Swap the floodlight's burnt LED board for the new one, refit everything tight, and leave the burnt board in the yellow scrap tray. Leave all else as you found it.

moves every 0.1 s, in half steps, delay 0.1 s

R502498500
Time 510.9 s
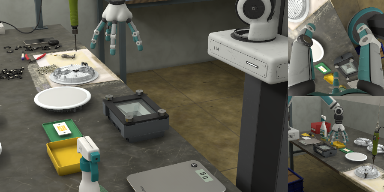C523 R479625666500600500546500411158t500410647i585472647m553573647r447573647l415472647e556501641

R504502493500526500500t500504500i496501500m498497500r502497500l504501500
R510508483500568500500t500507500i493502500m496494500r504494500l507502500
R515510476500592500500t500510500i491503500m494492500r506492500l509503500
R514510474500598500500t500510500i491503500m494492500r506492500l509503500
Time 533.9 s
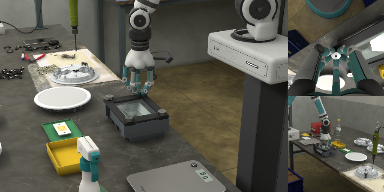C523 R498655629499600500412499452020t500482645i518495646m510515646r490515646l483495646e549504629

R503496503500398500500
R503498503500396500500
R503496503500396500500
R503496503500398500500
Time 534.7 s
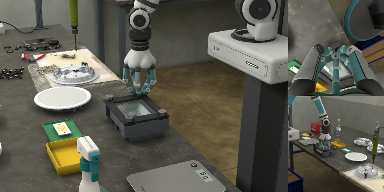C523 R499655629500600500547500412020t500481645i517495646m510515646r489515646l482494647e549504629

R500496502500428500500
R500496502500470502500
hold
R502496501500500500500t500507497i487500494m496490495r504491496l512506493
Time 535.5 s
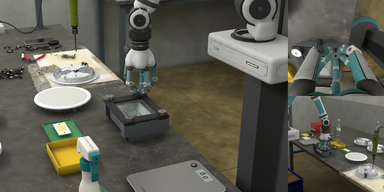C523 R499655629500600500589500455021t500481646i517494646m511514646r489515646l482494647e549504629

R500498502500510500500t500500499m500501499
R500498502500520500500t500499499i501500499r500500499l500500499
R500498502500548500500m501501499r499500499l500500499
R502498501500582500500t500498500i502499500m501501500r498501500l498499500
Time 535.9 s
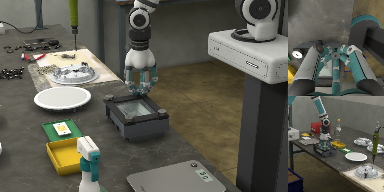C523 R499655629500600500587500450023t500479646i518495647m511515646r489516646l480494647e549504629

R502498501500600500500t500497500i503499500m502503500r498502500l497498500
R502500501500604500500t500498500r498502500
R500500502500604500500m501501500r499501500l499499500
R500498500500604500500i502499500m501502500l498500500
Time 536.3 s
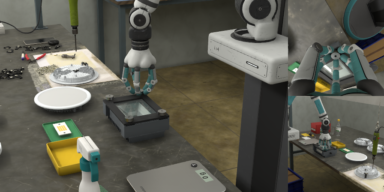C523 R499655629500600500532500405029t500477645i521494646m513518646r487518646l478492647e549504630

R500498500500604500500t500499501i502499501m501502501r499501501
R502498501500604500500i502499501m502502501l499500500
R502498501500604500500t500499501r499501501
R502498500500604500500i501499500
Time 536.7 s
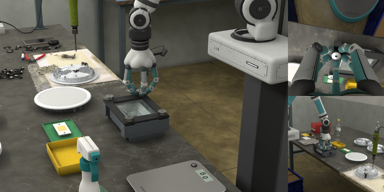C523 R499655629500600500456500410032t500476646i523493646m514520646r486519646l476492647e549503629

R500500500500604500500t500499500
R500500502500604500500r500501500
R502498501500604500500
R502498501498604500500
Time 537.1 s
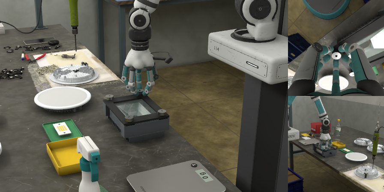C523 R499655629500600500405500468034t500475646i523492646m515520646r485520647l476492647e549504629

R502498501498604500500
R500500502500604500500
R500500500500604500500
R500498500500604500500
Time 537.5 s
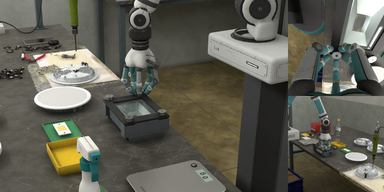C523 R499655629500600500411500545034t500475646i524492646m515520646r485520647l476492647e549504629

R502498501500604500500
R502498501500604500500
R502498501500604500500
R500498500500604500500
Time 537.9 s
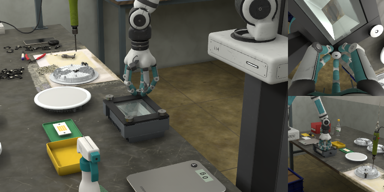C523 R499655629500600500470500595034t500475646i524492646m515520646r485520647l476492647e549504629

R500500500500604500500
R502500501500604500500
R502498501500604502500
R502498501500604502500
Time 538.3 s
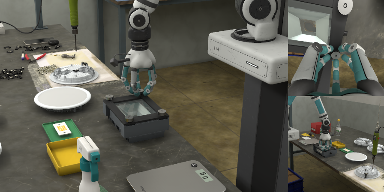C523 R499655629500600500546500589034t500475646i524492646m515520646r485520647l476492647e549504629

R502498500500604500500
R500498500500586500500
R500500502500544500500
hold
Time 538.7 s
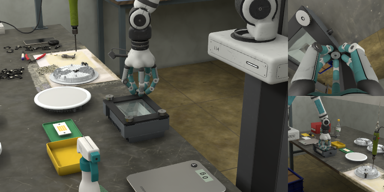C523 R499655629500600500594500534034t500475646i524492646m515520646r485520647l476492647e549504629

hold
hold
Rt500503500i497501500m498498500r502497500l503501500
Rt500504500i496502500m497496500r503496500l505502500
R502498500500498500500t500504500i496502500r503496500l505502500
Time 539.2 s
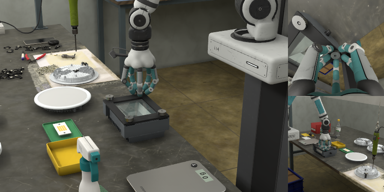C523 R499655629500600500595500530032t500476646i523493647m514519647r486519647l477493647e549504629

R502498500500494500500t500504500i495502500m497496500r503495500l505502500
R500498502500478500500t500504500i495501500m497496500r503496500l505502500
R500498502500458500500t500501499i498500499m499498499r501498498l504501498
R502498501500432500500t500504497i494501496m497495496r504494495l508503495
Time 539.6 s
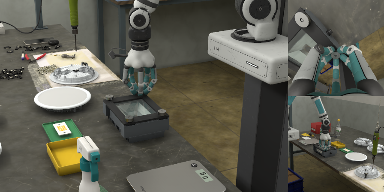C523 R499655629500600500591500541023t500480647i518494647m511515647r489515648l481494648e549504629

R502500501500408500500t500507496i490503494m494492494r507491493l512504492
R502498501500400500500t500508496i489503494m494491494r507491494l513505493
R502496501500398500500t500509496i488503494m493492495l513505493
R502496501500396500500r507491494l512505493
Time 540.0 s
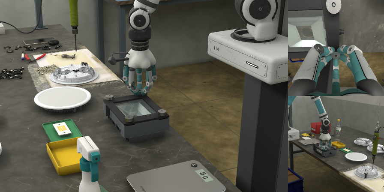C523 R499655629500600500545500589021t500480646i518495646m511514645r489514645l483494646e549504629

R502496501500396500500t500508496m493492494
R502498501500398500500
R502496501500398500500
R502496501500398498500
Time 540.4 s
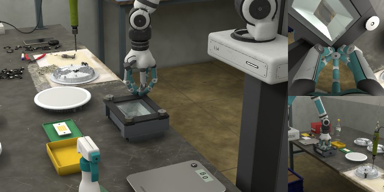C523 R499655629499600500469499595021t500481646i518495646m511514645r489514645l483494646e549504629

R502498501500398498500
R504496501500396500500
R504496501500396500500i487502493r507492494
R504498501500398500500
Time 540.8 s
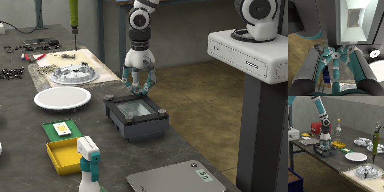C523 R498655629500600500411500546021t500481646i518495646m511515645r490514645l483494646e549504629

R502496501500398500500
R503496503500398500500
R503496503500398500500
R502496501500396500500
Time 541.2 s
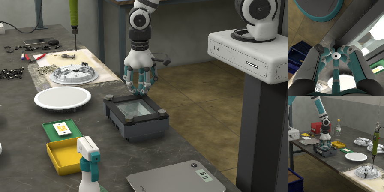C523 R498655629499600500404499470021t500481645i518495646m511515646r490515645l483495646e549504629

R502496501502396500500
R503496503502398500500
R503496503500398500500
R503496503500398500500
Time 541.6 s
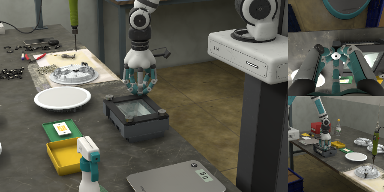C523 R499655629500600500453500412021t500481645i518496646m511515645r489515646l483495646e549504629

R503496503500398500500
R502496501500396500500
R502496501500396500500
R502496501500398500500
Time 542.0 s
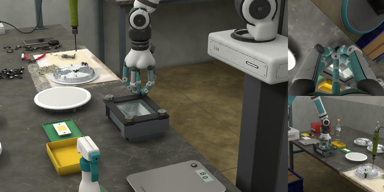C523 R499655629500600500529500404021t500481645i517495645m510515645r489515646l482495646e549504629

R503496503500398500500i489501494r509491494l513503493
R503496503500398500500
R502496501500428500500
R502496501500470500500
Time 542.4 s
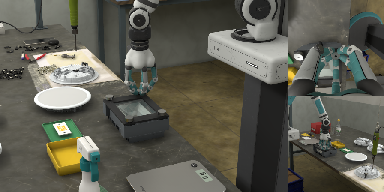C523 R499655629500600500586500449021t500481645i517495645m510515645r489515646l482495646e549504629

hold
hold
Rt500505498i493501497m496495497r505494497l509503496
R502496501500504502500t500501499i498500499m499499499r501499499l502501499
R502496501500514500500t500499500i501500500m500501500r500501500l499500500
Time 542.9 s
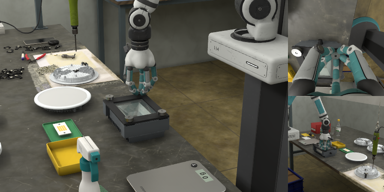C523 R499655629500600500589500455021t500481646i517495645m510515645r489515646l482494646e549504629

R500498502500530500500m500501500r500501500
R500498502500560500500m501501500r500501500
R502498501500588500500t500499500i501500500r499500500l500499500
R500498502500602500500t500497500i503499500m501502500r498502500l498498500
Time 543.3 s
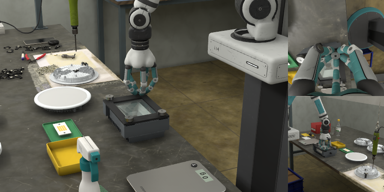C523 R499655629500600500569500428024t500479646i519494646m511516645r489517646l480495647e549503629

R500498502500604500500m501502500r498502499l498498499
R500500502500604500500t500499500
R502500501500604500500t500499500i502499500m501502500r499501500l498499500
R502498500500604500500i502499501m502502501r499501501
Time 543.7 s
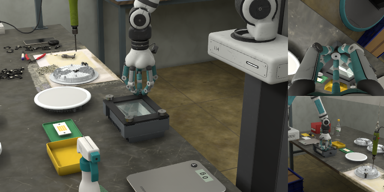C523 R499655629500600500507500400029t500477646i521493646m512518645r487519645l478493646e549503629

R502498500500604500500t500498501i502499501m502502501r499501501
R500498502500604500500r499501501
R500498502500604500500l499500500
R500498502500604500500i501500500
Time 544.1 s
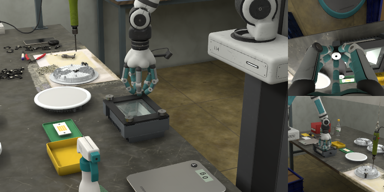C523 R499655629500600500427500431033t500475647i523493647m514520646r486520647l477492646e549503629

R502500500500604500500
R502500500500604500500
R502498501498604500500
R500498502498604500500
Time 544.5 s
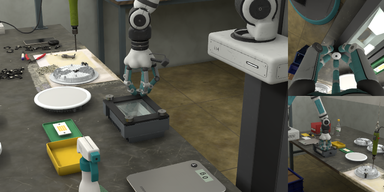C523 R499655629500600500400500494033t500475647i524493647m514520646r486520647l476492646e549504629

R500498502500604500500
R502498501500604500500
R502498500500604500500
R500500500500604500500
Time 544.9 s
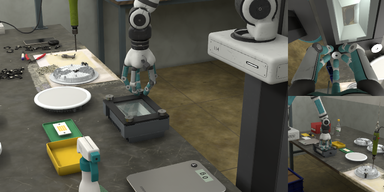C523 R499655629500600500432500574033t500475647i524493647m514520646r486520647l476492646e549503629

R500500502500604500500
R502498501500606500500
R502498501500604500500
R502498500500604500500
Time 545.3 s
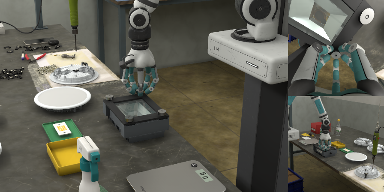C523 R499655629500600500505500600033t500475647i524493647m514520646r486520647l476492646e549504629

R500498500500604500500
R500498502500604500500
R502500501500604500500
R502500501500602500500
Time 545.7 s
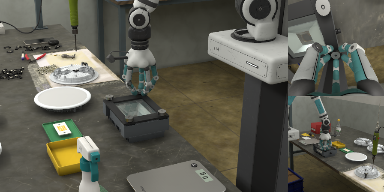C523 R499654629500600500575500567033t500475647i524493647m514520646r486520647l476492646e549503630

R502498501500572500500
R502498501500530502500
hold
R500498500500500500500
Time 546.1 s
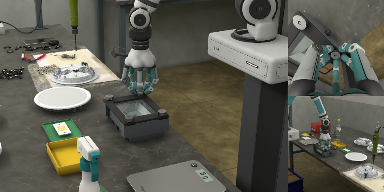C523 R499655629500600500595500530033t500475647i524493647m514520646r486520647l476492646e549503630

hold
Rt500501500i499500500r500499500
Rt500504500i496501500m498497500r502496500l504501500
Rt500505500i495501500r503496500
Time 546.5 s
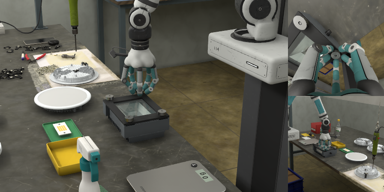C523 R499654629500600500595500530033t500476647i523493647m514520646r486520647l476492646e549503629

R502500501500498500500t500505500i495501500m497496500r503496500l504501500
R502500501500496500500t500505500i495502500m497496500r504495500l505502500
R502498501500484500500t500500499i496502500m497496500
R502498501500466500500t500502499i498501499m499499499r502498499l502501499
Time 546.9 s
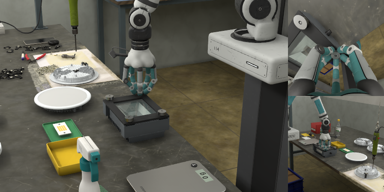C523 R499655629500600500595500533023t500480647i519494647m511516647r489515647l480494647e549503629

R502500501500440500500t500506497i493502496m497495497r505494496l507502496
R500500502500414500500t500510495i488503493m495492494r507491493l511504493
R502498501500402500500t500511495i486503492m494490494r508489492l513504493
R502498501500398500500
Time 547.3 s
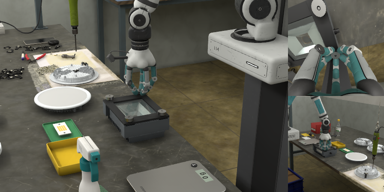C523 R499655629500600500566500575020t500481646i518495646m510514646r489514647l482494646e549504629

R502498501500396500500r508490493
R502498501500396500500
R502498501500398500500
R504498501500398500500
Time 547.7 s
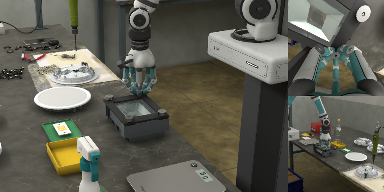C523 R498655629500600500494500600020t500481647i518494646m510514646r490514646l482494646e549504629

R504498501500398500500
R504498501500398500500
R504498501500396500500
R504498501500396500500
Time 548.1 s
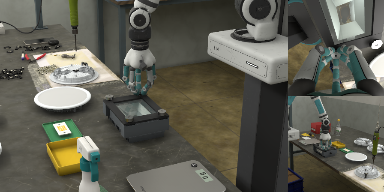C523 R498655629499600500426500567020t500481646i518494646m510514646r490514646l482495646e549503629

R504498501502398500500
R504498501502398500500i486502492l511502494
R505498503500398498500
R503498503500398498500
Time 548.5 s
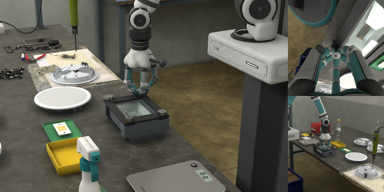C523 R498655629499600500400499505020t500482646i518495646m510515646r490515646l482495646e549503629

R503498503500396500500
R505498503500396500500
R503498503500398500500
R503498503500398500500
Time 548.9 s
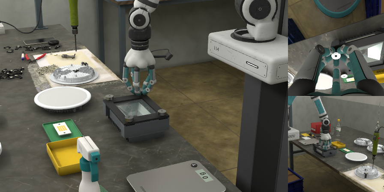C523 R499655629500600500426500433020t500482646i517495646m510515646r490515647l482495646e549503629

R503498503500398500500
R503498503502396500500
R503498503502396500500
R502496501500398500500
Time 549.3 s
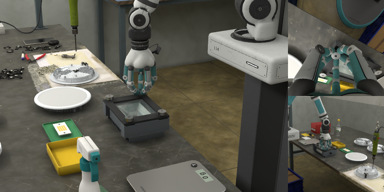C523 R499655629500600500494500400020t500482646i517494646m510515646r490515647l482495646e549503629

R502496501500398500500i487503493m495489494r507488492l512501494
R503494503500398500500
R502494501500398500500
R500496502500416500500
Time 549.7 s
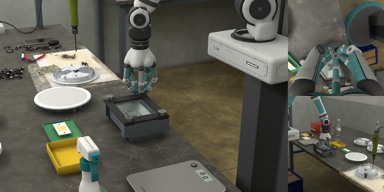C523 R499654629500600500573500431020t500481647i517494646m510514646r490514646l482494646e550503629

R500496502500456500500
hold
hold
hold
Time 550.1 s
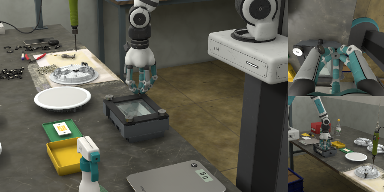C523 R499654629500600500590500455020t500481647i517494646m510514646r490514646l482494646e550503629

R502486501
R501476504500504500500
R499476513500518500500
R494480524500534500500
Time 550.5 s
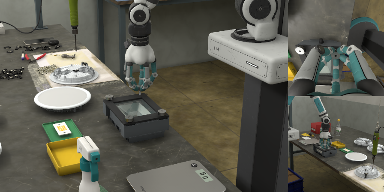C523 R499651630500600500588500453020t500481647i517494646m510514646r490514646l482494646e552502629

R488484542500554500500
R481490558500572500500i487504493m496491495r507490494
R476494572500588500500
R476496578500596500500
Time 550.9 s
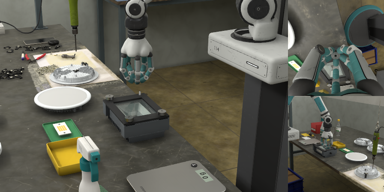C523 R495648640500600500558500418020t500481647i517494646m510514646r490514646l482494646e553501633

R474496580500598502500
R474498580502600500500t500510495i489506494m495490494r507488493
R474498580502600500500l509506495
R474500580500600500500
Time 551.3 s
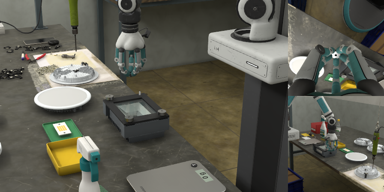C523 R490647655500600500495500400020t500482646i516493646m511514646r490515646l484491645e550504640

R474498580500600502500
R477500582502600500500
R476502580502600500500
R476510578500600500500i490507494r507487492l509507495
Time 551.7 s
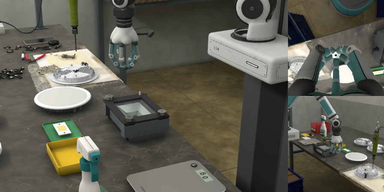C523 R484648673500600500428500431020t500482646i516493646m511514646r490515647l484492645e546508648

R478526571500598500500
R480542562502598500500
R486558545502596501500
R493568529502594501500i490507494m494490494l508508495
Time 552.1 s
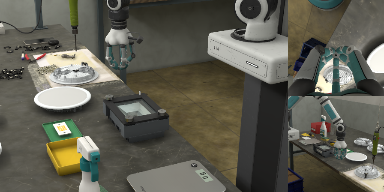C523 R478655690501600500400501509020t500482646i516493646m511514646r489515647l484493645e539516657

R497564513500584502500
R498554507500568502500
R500542502500540500500
R502530500
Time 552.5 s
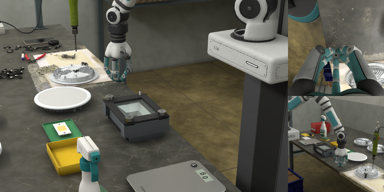C523 R477669693500600500421500561020t500482646i516494646m511515646r489515647l483493645e532525663

R503520497t501507496i492507495m495491495r506487493l506507496
R505518497t500502499i494502497m496496497r506495496l502499499
Rt500502499i493502496m495495496r506493495l502498499
Rt500503498i491503495m494493495r507492494l503499498
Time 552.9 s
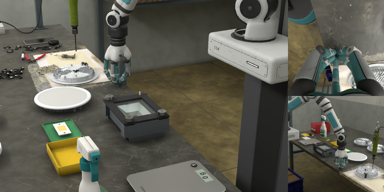C523 R477671693500600500422500563014t500487643i515495645m510512645r490512645l490498642e530527664

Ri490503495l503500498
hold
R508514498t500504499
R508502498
